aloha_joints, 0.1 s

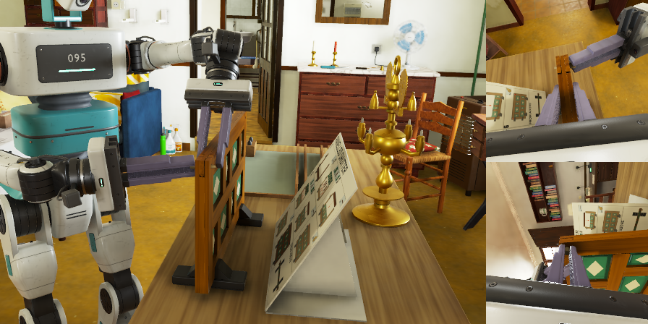R joints 62 17 -44 41 -38 48 10, 744 -46 269, 49 87 8, -17 19 -97, 10. L joints 99 10 -94 43 -72 58 -19, 726 16 265, 42 -46 -78, -75 -67 -1, 25. Torso joints 387. Base. Camera 1484 -537 546, -73 61 -29, 64 77 3
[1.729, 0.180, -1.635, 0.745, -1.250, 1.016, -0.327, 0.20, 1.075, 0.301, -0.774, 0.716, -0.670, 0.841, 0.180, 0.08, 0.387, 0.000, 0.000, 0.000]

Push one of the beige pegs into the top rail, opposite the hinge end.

[1.728, 0.182, -1.636, 0.749, -1.251, 1.013, -0.325, 0.37, 1.075, 0.299, -0.774, 0.716, -0.670, 0.838, 0.180, 0.24, 0.387, 0.000, 0.000, 0.000]
